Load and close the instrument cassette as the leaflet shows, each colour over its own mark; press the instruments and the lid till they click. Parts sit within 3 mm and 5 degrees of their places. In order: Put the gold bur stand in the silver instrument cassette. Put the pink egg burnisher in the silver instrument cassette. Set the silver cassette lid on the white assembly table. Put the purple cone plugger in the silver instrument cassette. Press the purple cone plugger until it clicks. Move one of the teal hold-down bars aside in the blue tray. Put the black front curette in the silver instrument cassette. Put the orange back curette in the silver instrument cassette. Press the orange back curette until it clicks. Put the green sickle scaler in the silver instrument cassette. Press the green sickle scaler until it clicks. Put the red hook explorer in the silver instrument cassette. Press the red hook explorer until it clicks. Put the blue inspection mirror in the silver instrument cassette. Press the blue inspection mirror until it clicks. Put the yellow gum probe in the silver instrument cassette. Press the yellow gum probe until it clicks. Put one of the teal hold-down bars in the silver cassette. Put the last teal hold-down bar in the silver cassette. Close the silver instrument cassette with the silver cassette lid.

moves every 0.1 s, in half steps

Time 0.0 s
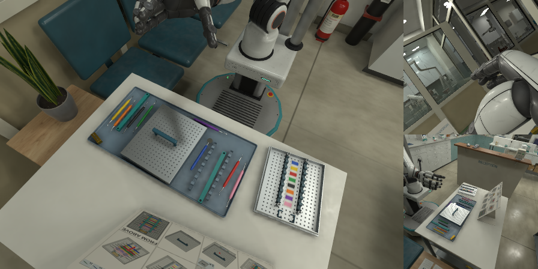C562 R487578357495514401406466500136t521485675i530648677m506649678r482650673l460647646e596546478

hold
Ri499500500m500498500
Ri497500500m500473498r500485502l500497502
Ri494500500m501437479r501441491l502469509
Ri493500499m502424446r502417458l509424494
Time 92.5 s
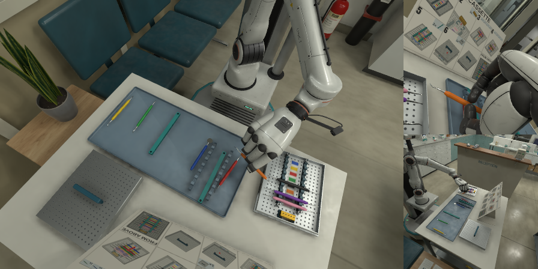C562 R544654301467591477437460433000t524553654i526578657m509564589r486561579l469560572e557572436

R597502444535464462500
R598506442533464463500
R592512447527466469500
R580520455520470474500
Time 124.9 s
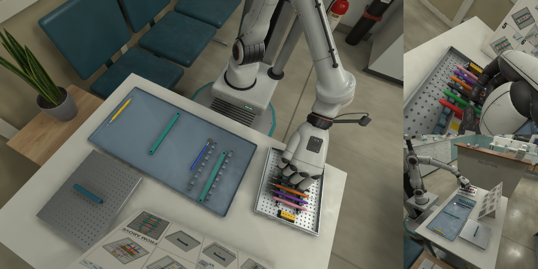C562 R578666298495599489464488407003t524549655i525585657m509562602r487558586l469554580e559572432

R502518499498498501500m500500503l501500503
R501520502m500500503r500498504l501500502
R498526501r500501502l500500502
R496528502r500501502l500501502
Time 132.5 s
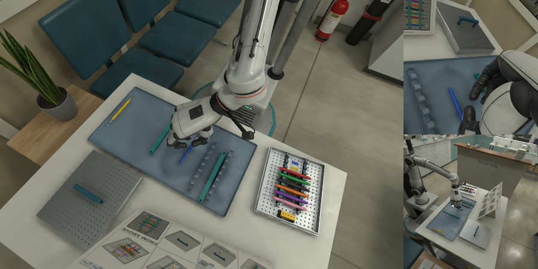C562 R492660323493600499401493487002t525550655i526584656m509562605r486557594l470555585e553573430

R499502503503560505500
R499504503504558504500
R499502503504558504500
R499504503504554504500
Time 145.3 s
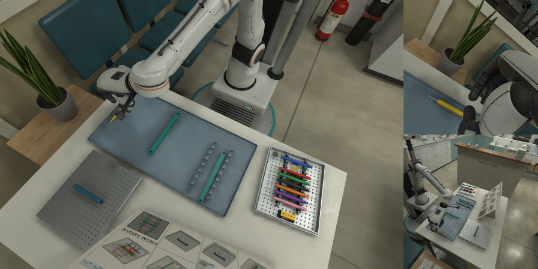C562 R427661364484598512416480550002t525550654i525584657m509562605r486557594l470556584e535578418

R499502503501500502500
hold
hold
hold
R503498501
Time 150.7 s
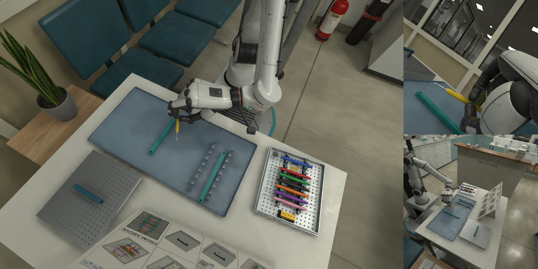C562 R485652343432573496427431496000t525556655i526581656m509563589r486560580l469559572e556572439

R613502463503462505500
R613502463502462499500
R614500460503462492500
R612500459505462488500
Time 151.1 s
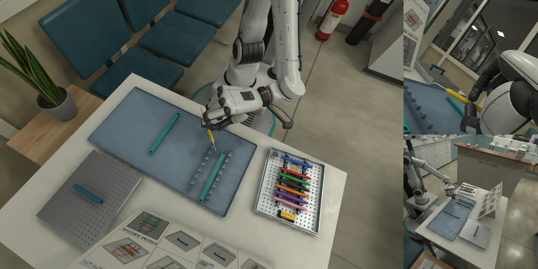C562 R510652333433571478433430475000t525556655i526581656m509563589r486560580l469559572e555572445

R613500458512462483500
R613500458515462477500
R613500457521462471500
R610498456529462468500
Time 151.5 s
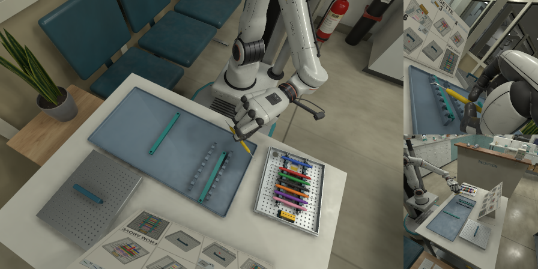C562 R535653324450582471435443450000t525556655i526581656m509563589r486560580l469559572e553572449

R609498454533462463500
R608498452536462460500
R610502451536462460500
R610508451534462461500
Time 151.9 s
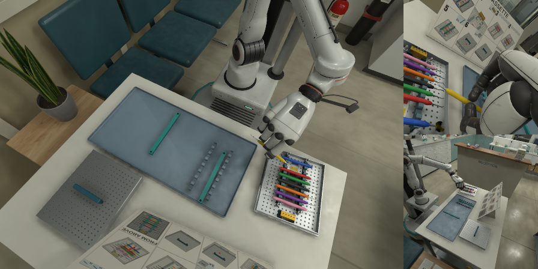C562 R561654315479597486441476423000t525556655i526581656m509563589r486560580l469559572e554572446

R597516458528466466500
R578522463520472474500
R556524474512480483500
R537522484504488489500
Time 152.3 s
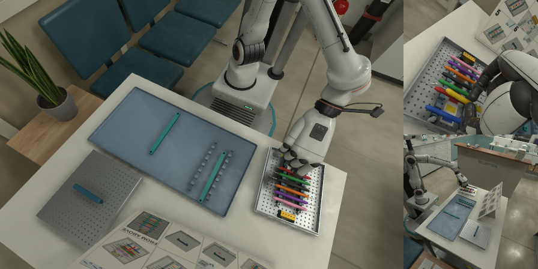C562 R579659307498600501455500411000t525556655i526581656m509563589r486560580l469559572e559572435

R517514494499494494500
hold
R500500500
hold
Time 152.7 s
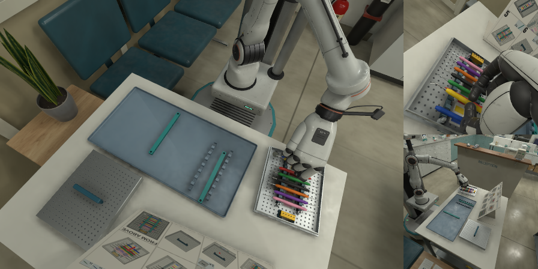C562 R582661306500600501458501409000t525556655i526581656m509563589r486560580l469559572e559572433

hold
R499502503501498502500
R500506504504496507500
R500514504504496507500
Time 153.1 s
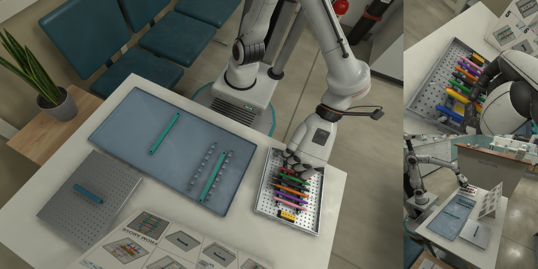C562 R582662307498600503459501409000t525556655i526581656m509563589r486560580l469559572e559572433

R499518503501496506500
R499518503500498504500
R499514503501500502500
R498508501
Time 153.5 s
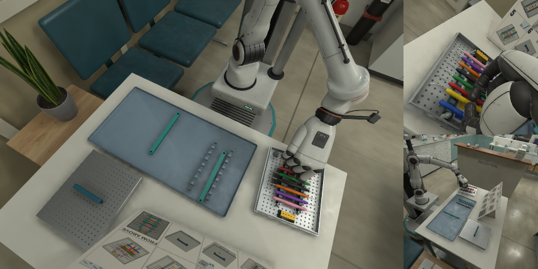C562 R582666307495600503460501408000t525556655i526581656m509563589r486560580l469559572e560573431

hold
hold
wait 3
R496498502
hold
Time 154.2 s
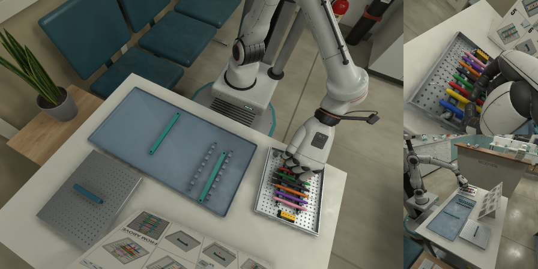C562 R581666307495600504460501408000t525556655i526581656m509563589r486560580l469559572e560573431

hold
hold
Rt500504497i501496498m500501500
Rt500501500i500499500m500501500
Rt500499500i500501500m500499500
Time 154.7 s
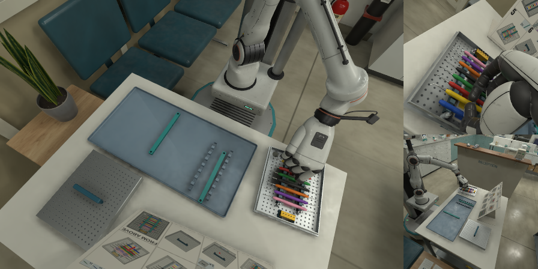C562 R581666307495600504460501408000t525556655i526581656m509564589r486560580l469559572e560573431

Rt500498500i500502500m500499500
Rt500497500i500503500
Rt500494500m500499504r500499502l500499502
Ri500501500m500499508r500496505l501496504
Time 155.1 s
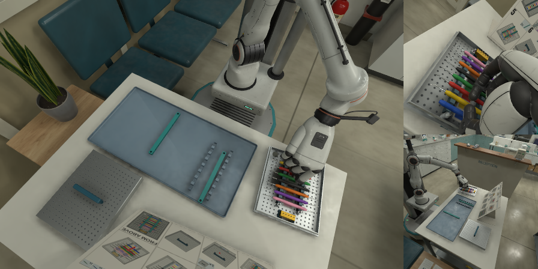C562 R581666307495600504460501408000t525551655i526584656m509562591r486559581l469559573e560573431

Rm500501510r500498508l500499506
R500494504m500500509r500499506l501499504
R502486508498498496500m500500503r500500504l501499507
R503484514497496495500m500500503r500500503l501498506
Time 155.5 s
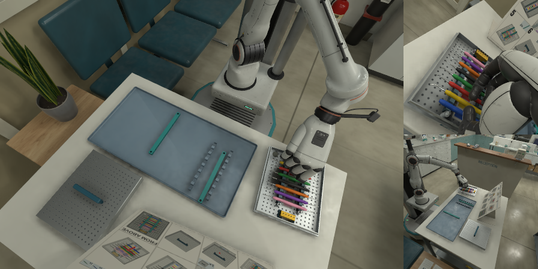C562 R582665308496600503461501408002t525549655i526584656m509562601r486557589l470556581e559572432

R505494520497494490500m500500503r500500503l501499505
R507508519497494490500r500500503
R504518512m500500503r500500503
R500522504
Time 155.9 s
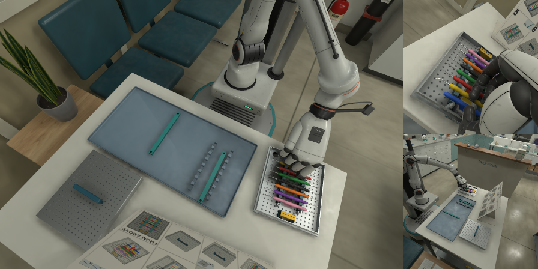C562 R583667311500600501464501407002t525549655i526584655m509562605r486557593l470555584e558572437

R498524501r500500502
R499526503i499501502
hold
Ri499503505
Rt500501500
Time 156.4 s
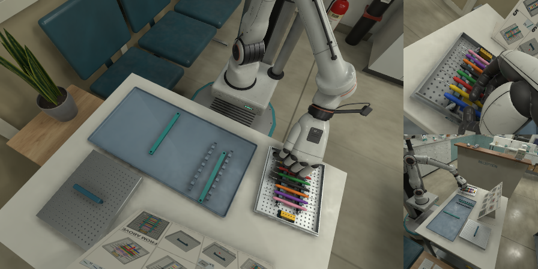C562 R583667310501600499464500407002t524549655i526582653m509562605r486557594l470555584e558572437

Ri499504506
R500518504t500496499i498509506
R499508503i497511506
R498494501t500496500i497512507
R496480500t500499500i497512506
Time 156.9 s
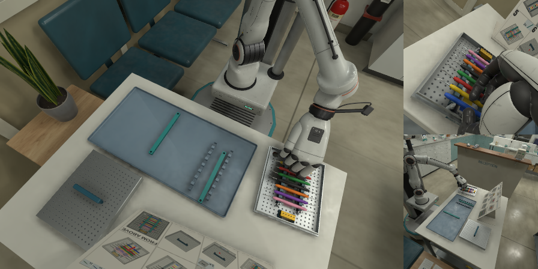C562 R584666310501600500464500407008t524545654i525586657m509562605r486557594l470555584e558572437

R486468498504500500500i498510504
R463458494504502498500i500501499
R432456489505504497500i501495497
R402466484508504498500i501494497
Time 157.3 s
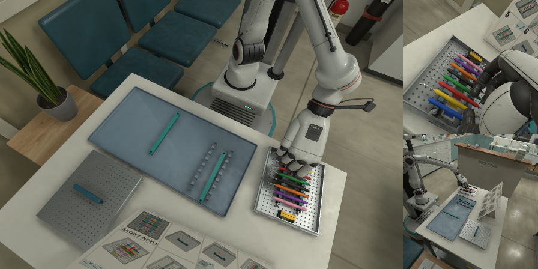C562 R576659309502600503463503407011t524545654i524593659m509562605r486557594l470555584e557572438

R385480480510504497500i501495498
R377490479510506497500
R375496478510506497500
R377498479510506497500
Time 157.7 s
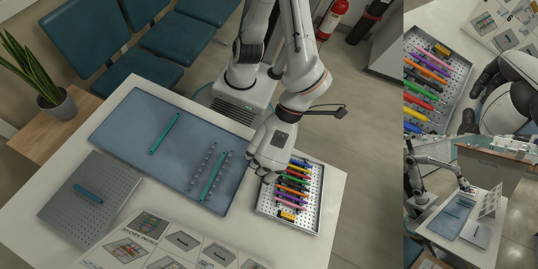C562 R550656305505599511460512409009t524545654i525589657m509562605r486557594l470555584e556572432

R377502479508506498500
R378504481508506498500
R385508482508506498500
R402514484506506499500
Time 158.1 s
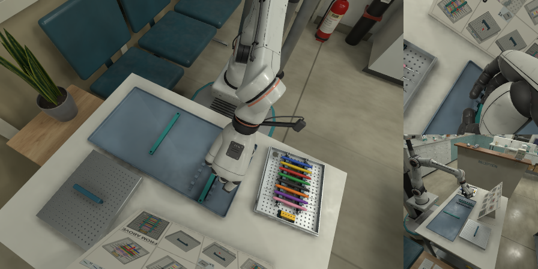C562 R524657300509598518457520412009t524545654i525588657m509562605r486557594l470555584e551575421

R422516488504504500500
R445516492
R469512496501502502500
R487506500
